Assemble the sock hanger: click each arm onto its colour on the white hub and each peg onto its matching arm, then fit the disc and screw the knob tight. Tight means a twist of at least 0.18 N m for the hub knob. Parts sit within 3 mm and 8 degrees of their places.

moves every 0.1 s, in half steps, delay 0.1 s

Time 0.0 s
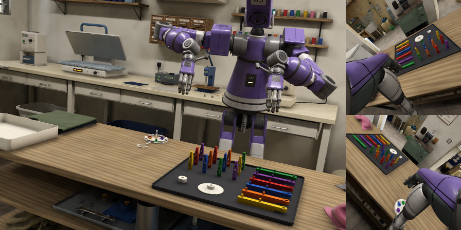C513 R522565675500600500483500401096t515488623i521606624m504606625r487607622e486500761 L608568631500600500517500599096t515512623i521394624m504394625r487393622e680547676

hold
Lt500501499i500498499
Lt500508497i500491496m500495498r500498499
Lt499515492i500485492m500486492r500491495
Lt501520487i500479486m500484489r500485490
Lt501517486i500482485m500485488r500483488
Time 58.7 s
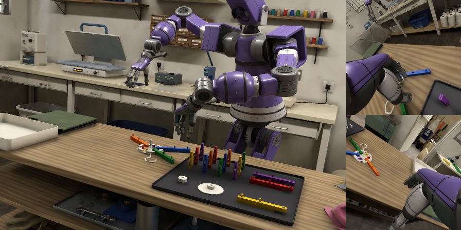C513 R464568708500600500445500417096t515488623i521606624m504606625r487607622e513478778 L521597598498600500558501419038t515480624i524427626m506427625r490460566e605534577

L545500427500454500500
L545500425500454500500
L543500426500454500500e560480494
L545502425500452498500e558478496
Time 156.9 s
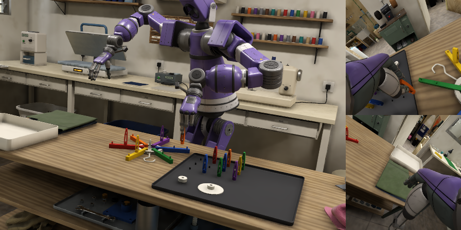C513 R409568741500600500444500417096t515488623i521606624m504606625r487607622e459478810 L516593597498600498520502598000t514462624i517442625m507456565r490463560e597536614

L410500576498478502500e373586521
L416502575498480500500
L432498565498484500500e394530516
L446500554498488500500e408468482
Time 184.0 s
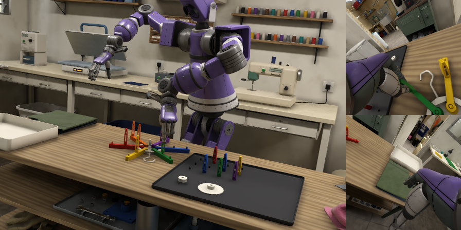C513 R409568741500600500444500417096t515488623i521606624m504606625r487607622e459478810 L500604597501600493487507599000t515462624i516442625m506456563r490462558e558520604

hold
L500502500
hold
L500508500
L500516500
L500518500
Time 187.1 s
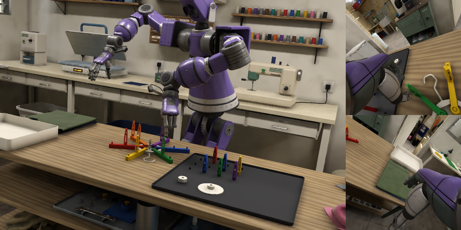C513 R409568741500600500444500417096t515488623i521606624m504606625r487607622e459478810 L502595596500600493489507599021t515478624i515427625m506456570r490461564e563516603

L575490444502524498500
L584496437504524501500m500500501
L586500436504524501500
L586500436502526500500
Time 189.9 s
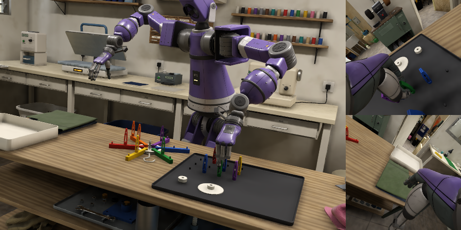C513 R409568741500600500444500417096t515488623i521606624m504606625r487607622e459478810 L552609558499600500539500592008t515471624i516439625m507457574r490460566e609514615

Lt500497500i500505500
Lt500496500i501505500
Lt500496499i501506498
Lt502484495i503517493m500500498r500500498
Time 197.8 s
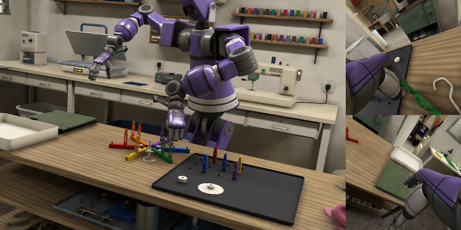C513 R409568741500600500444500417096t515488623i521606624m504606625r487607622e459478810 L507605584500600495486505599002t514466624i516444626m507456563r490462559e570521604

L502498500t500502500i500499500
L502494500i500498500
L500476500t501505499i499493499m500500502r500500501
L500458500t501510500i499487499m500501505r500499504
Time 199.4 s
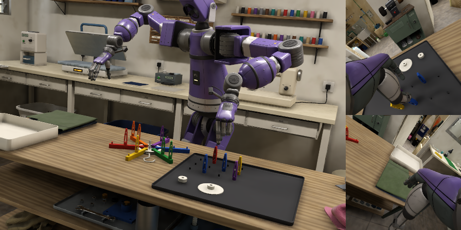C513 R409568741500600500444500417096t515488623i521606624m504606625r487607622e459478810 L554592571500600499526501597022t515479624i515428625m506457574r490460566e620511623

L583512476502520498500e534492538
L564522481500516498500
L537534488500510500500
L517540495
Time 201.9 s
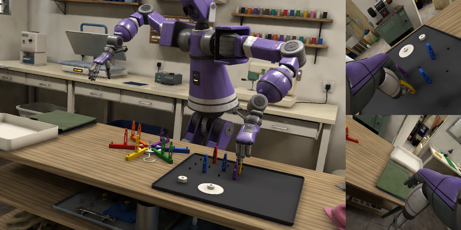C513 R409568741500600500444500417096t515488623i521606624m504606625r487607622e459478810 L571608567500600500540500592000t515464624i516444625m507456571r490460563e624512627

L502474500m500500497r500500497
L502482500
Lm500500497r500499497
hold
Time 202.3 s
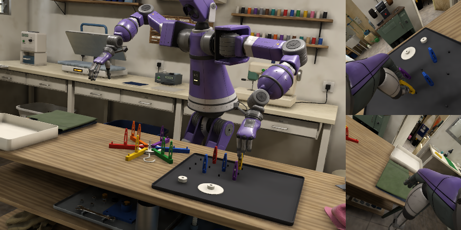C513 R409568741500600500444500417096t515488623i521606624m504606625r487607622e459478810 L571604567500600500540500592000t515464624i516443625m507456567r490460559e625510629

Lm500500497
Lr500503501
hold
Lr500503502
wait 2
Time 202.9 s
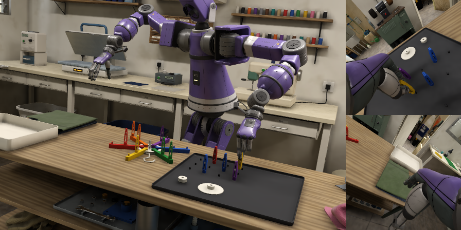C513 R409568741500600500444500417096t515488623i521606624m504606625r487607622e459478810 L571604567500600500540500592000t515464624i516443625m507456564r490462559e625510629

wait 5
L500478500
L500454500
L498440502e522490526
L493436503
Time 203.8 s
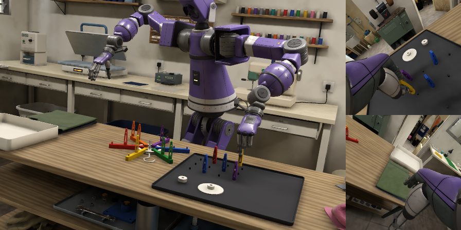C513 R409568741500600500444500417096t515488623i521606624m504606625r487607622e459478810 L571599566500600500540500592000t515464624i516443625m507456564r490463559e627509631

L471446505500496500500
L444464509500492500500
L415482512500488500500
L396494515500484500500
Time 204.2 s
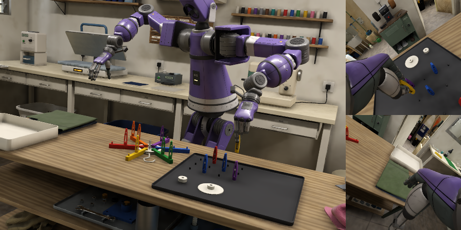C513 R409568741500600500444500417096t515488623i521606624m504606625r487607622e459478810 L565588568500600500537501593000t515464624i516443625m507456564r490463559e628508633

L385498517500482500500
L385500519498482500500
L381500520498482502500
L385500519498482502500
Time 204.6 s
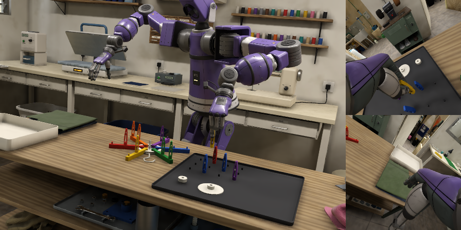C513 R409568741500600500444500417096t515488623i521606624m504606625r487607622e459478810 L541587571500600499525501597000t515464624i516443625m507456564r490463559e614511619

L383500518500482500500
L383502518500482500500e380510453
L385502519498482500500e375506462
L383500518498482502500e371506474
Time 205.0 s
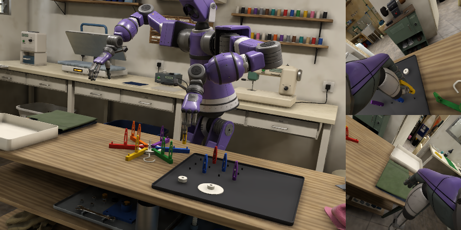C513 R409568741500600500444500417096t515488623i521606624m504606625r487607622e459478810 L516587575499600499512501599000t515464624i516443625m507456564r490463559e591514607

L385500519498484500500
L381498520498484500500
L385508519498482500500
L389516517498484502500
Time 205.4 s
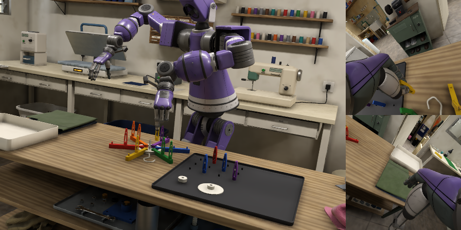C513 R409568741500600500444500417096t515488623i521606624m504606625r487607622e459478810 L490587579500600497498503600000t515464624i516443625m507456564r490463559e562516603

L408534517498486502500e393524530
L429552512498490502500e413528534
L461556505498494502500
L486552502
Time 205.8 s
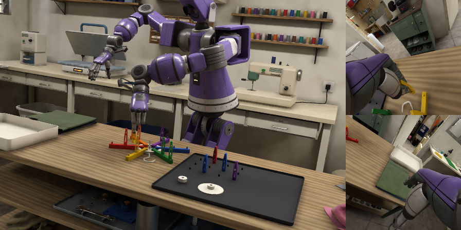C513 R409568741500600500444500417096t515488623i521606624m504606625r487607622e459478810 L470594582499600496487504599000t515464624i516443625m507456564r490463559e539522609

L498530500
hold
hold
hold
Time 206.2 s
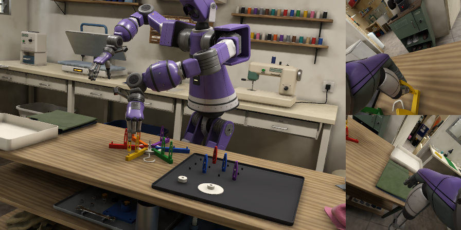C513 R409568741500600500444500417096t515488623i521606624m504606625r487607622e459478810 L468601582499600496486504599000t515464624i516443625m507456564r490463559e535526612

L502506500
L502512500
L500512500
L498508500
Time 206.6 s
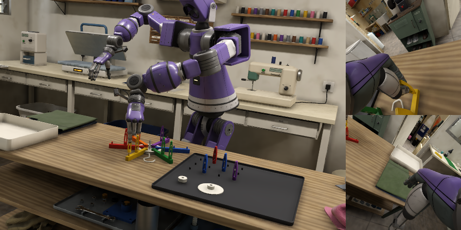C513 R409568741500600500444500417096t515488623i521606624m504606625r487607622e459478810 L468603583499600496486504599000t515464624i516443625m507456564r490463559e536527612

L500508500
L500510500
hold
hold
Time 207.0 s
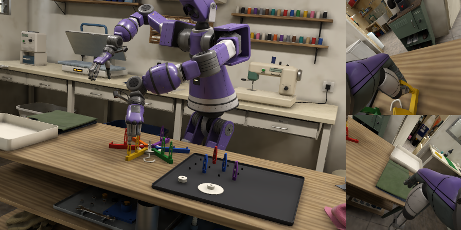C513 R409568741500600500444500417096t515488623i521606624m504606625r487607622e459478810 L468604582499600495486504599000t515464624i516443625m507456564r490463559e535528612

hold
L500510500
L500516500
L502518500
L502518500
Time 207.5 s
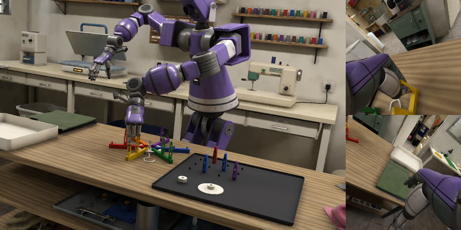C513 R409568741500600500444500417096t515488623i521606624m504606625r487607622e459478810 L468605582499600495486505599000t515463624i516443625m507456564r490463559e535528613

L500516500
hold
L502512500
hold
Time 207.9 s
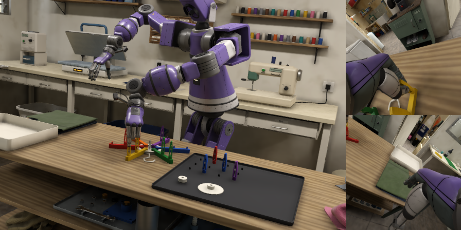C513 R410568741500600500444500417096t515488623i521606624m504606625r487607622e459478810 L468606582499600495486505599000t515463623i516443625m507456564r490463559e534529613

L502506500
L502498500
L502492500
L500488500
hold
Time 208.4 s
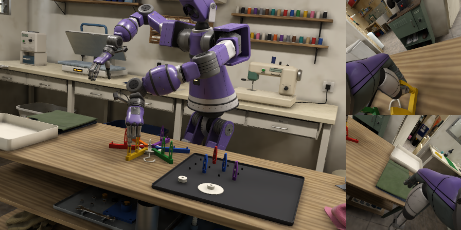C513 R409568741500600500444500417096t515488623i521606624m504606625r487607622e459478810 L468605583499600496486504599000t515464624i516443625m507456564r490463559e535529612

L500494500
hold
hold
L500504500t503477490i504523489
L500510500t501492497i501508497
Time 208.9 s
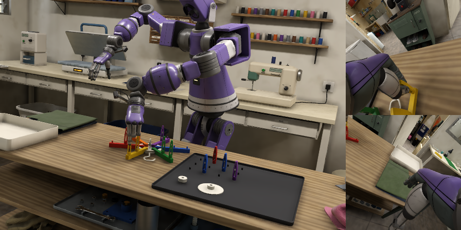C513 R409568741500600500444500417096t515488623i521606624m504606625r487607622e459478810 L468604583499600495486504599000t515464624i516443625m507456564r490463559e535528612

Lt500501500i499500500
Lt500501500i499499500
L500498500t500501500i500499500
L500494500t500501500i500498500
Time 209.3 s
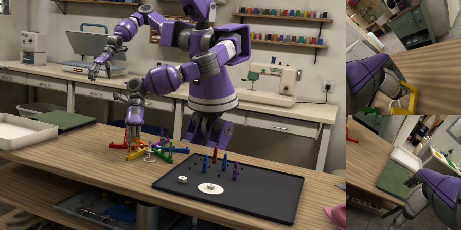C513 R409568741500600500444500417096t515488623i521606624m504606625r487607622e459478810 L468606582499600495486504599002t515466624i516441626m507456563r490463559e535529613

L500476500t500505500i499495500m500500502r500500501e501482492
L502458498t500511500i499489499r500499504e508472489
L509450495502502498500t500511501i499489500m500501506r500499504e519470485
L520448489502506500500r500498504e532468479
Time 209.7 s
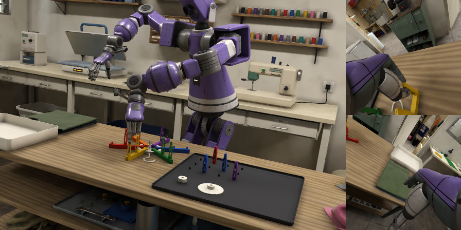C513 R409568741500600500444500417096t515488623i521606624m504606625r487607622e459478810 L468601582499600495486505599010t514471624i515436625m507456565r490462560e536526611

L545462477500512500500m500500506r500498503
L567472463502520498500m500500502r500499503
L585488454502526498500m500500502
L592496449502528498500m499500502
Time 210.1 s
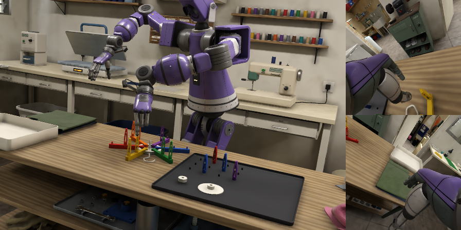C513 R409568741500600500444500417096t515488623i521606624m504606625r487607622e459478810 L477592578499600496495504600021t514479625i515428626m507457571r490460565e548520606

L596500448502530498500e612482489
L592500449504530499500m500499502e606482498
L592502449504528501500e601486505
L592502449502528500500e593488512
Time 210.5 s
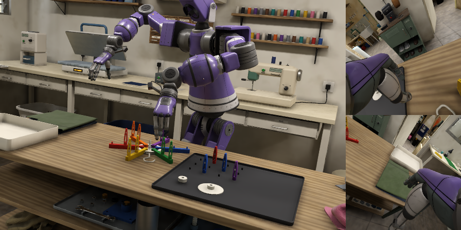C513 R409568741500600500444500417096t515488623i521606624m504606625r487607622e459478810 L497591567500600498517502598021t514479625i515428626m506457573r490460566e572516603

L585504454502526498500
L574508458500522498500
L554524471500516498500
L531528483502508500500
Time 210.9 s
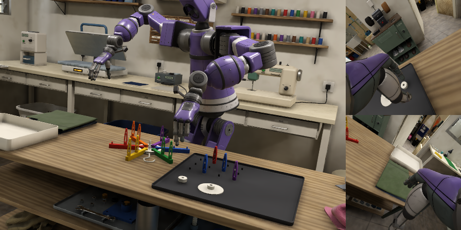C513 R409568741500600500444500417096t515488623i521606624m504606625r487607622e459478810 L516592557500600500536500593022t514479625i515428626m507456574r490460566e589514606

L515522493502504500500
hold
L500500500
hold
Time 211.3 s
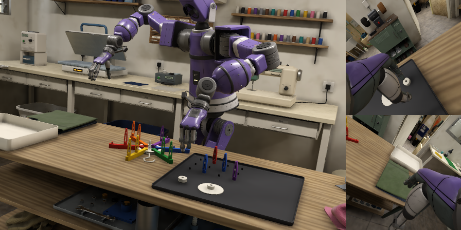C513 R409568741500600500444500417096t515488623i521606624m504606625r487607622e459478810 L520596555500600500540500592022t514479625i515428626m507456574r490460566e591515607

B499501500
B490503500
L500500500 B476506500
B463509499
B456511499
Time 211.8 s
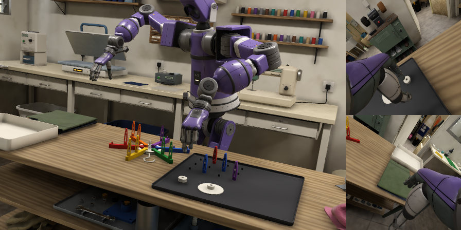C513 R412569742500600501444501417096t515488623i521606624m504606625r487607622e463478812 L523597556501600501540499592022t514479625i515428626m507456574r490460566e595515609

B459510499
B470507500
hold
hold
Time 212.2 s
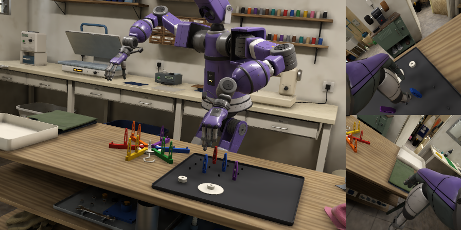C513 R431568751499600500444500417096t515488623i521606624m504606625r487607622e479478819 L541596564500600500540500592022t514479625i515428626m507456574r490460566e611515616

hold
hold
hold
hold
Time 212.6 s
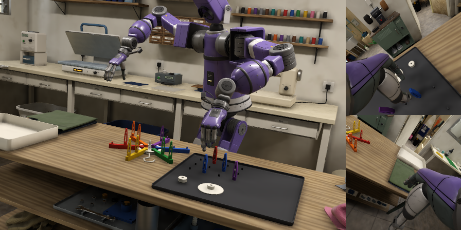C513 R429568750500600500444500417096t515488623i521606624m504606625r487607622e479478819 L539597564500600500540499591022t514479625i515428626m507456574r490460566e611515616

hold
hold
hold
hold
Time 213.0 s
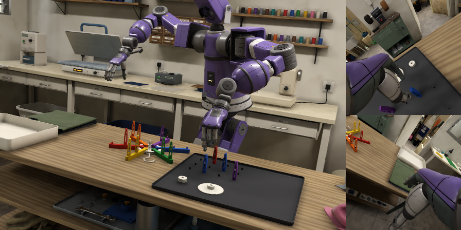C513 R429568750500600500444500417096t515488623i521606624m504606625r487607622e479478819 L539596564500600500540500592022t514479625i515428626m507456574r490460566e611515616

L502522502t501495500i500504500
L499544504t501493500i500506500
L500550502t500493500i500506500
L500546500t500494500i500506500
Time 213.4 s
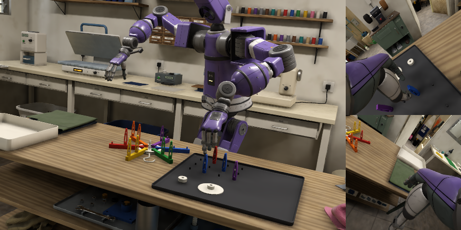C513 R429568751500600500444500417096t515488623i521606624m504606625r487607622e479478819 L540601564500600500540499591016t515475625i515431626m507456574r490460566e609517616

L500534500t500495500i501506500
L500520500t500494500i501507500
L500508500t500494500i501506500
L500502500t500494500i501506500
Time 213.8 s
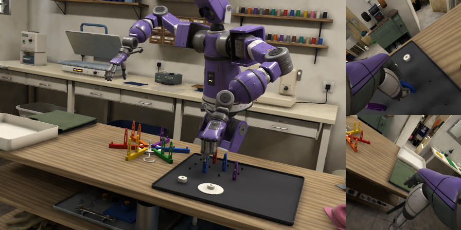C513 R429568751500600500444500417096t515488623i521606624m504606625r487607622e479478819 L540609564500600500540499591005t515468625i516439626m507456574r490460566e606520615

Lt500498499
Lt501487495i502513495m500500499r500499499
Lt503476490i504524489m500500497r500500497
Lt504467484i506531483
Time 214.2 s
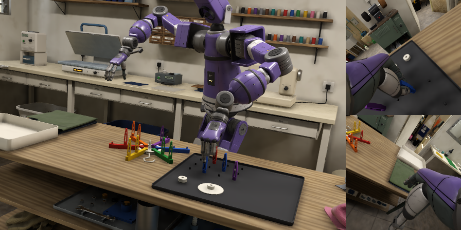C513 R429568751500600500444500417096t515488623i521606624m504606625r487607622e479478819 L540609564500600500540500592001t515465625i516442626m507456574r490460566e606520615

Li506530484m500500497r500500497
Li506530484m500500497r500500497
L500494500m500500497r500500497
L500486500m500500497r500500497
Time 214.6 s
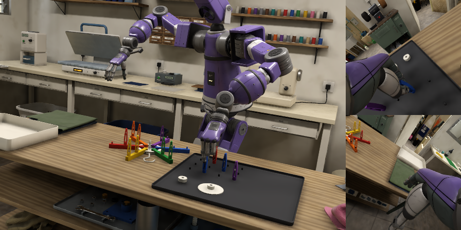C513 R429568751500600500444500417096t515488623i521606624m504606625r487607622e479478819 L540609564500600500540500592000t515463624i516443626m507456570r490460562e606520615

L500476500
L500472500t505469485i506531483m500500497r500499497
L500482500
Lm500500497r500499498
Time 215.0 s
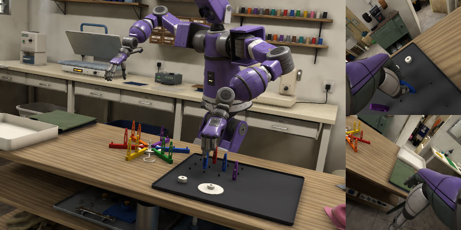C513 R429568751500600500444500417096t515488623i521606624m504606625r487607622e479478819 L540604564500600500540500592000t515463624i516443626m507456567r490460558e608518616

hold
L500500500
Lm500499499r500498499
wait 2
L498500500
hold
